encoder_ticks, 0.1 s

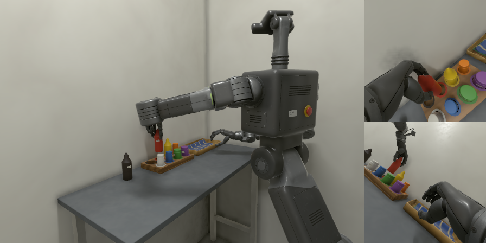R joints 21 42 -48 98 0 7 42, 493 -85 92, 55 54 -64, 45 45 77, 31, tips 15 24 124, 21 70 125, 4 70 125, -12 71 122, -28 73 109. L joints 70 55 -73 94 57 -60 53, 563 281 167, 1 -16 -99, -99 -12 1, 41, tips 15 -17 124, 23 -74 125, 6 -74 125, -11 -42 56, -22 -41 51. Torso joints 392. Base. Camera -572 827 448, 84 -53 -16, -54 -84 -3
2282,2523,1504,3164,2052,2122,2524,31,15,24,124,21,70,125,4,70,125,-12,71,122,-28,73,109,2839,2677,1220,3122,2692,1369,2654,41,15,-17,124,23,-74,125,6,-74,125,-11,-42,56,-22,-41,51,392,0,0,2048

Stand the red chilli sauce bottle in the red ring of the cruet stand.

2281,2523,1504,3165,2052,2122,2524,31,15,23,124,21,70,125,4,71,125,-12,71,122,-28,73,109,2828,2662,1190,3106,2673,1415,2653,27,15,-28,123,23,-68,124,6,-68,123,-10,-42,56,-21,-40,52,392,0,0,2048
